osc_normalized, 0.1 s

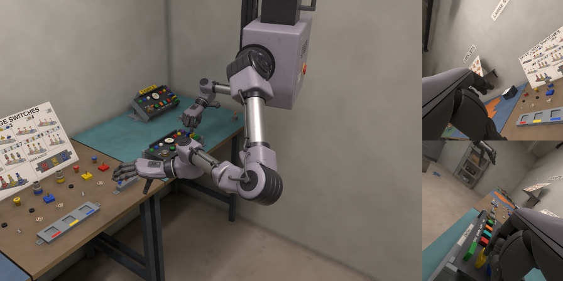R 441 -281 83, 8 33 -94, 24 91 34, 0, tips 21 44 81, 20 47 124, 5 43 75, -11 40 66, -27 37 60. L 378 374 228, 60 22 -77, -72 -26 -64, 96, tips 15 12 123, 26 -105 124, 5 -106 125, -16 -106 122, -40 -102 103. Base. Camera -228 1263 981, 30 -82 -49, -94 -35 1

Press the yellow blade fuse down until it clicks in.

[0.001, -0.006, -0.035, 0.000, 0.000, 0.000, 1.00, 0.000, 0.000, 0.000, 0.000, 0.010, 0.004, 0.000, 0.000, 0.000, 0.000, 0.000, 0.000, 0.000, 0.000, 0.000, 0.000, 0.000, 0.000, 0.000, 0.000, 0.000, -1.00, 0.000, 0.000, 0.000, 0.000, 0.000, 0.000, 0.000, 0.000, 0.000, 0.000, 0.000, 0.000, 0.000, 0.000, 0.000, 0.000, 0.000, 0.000]
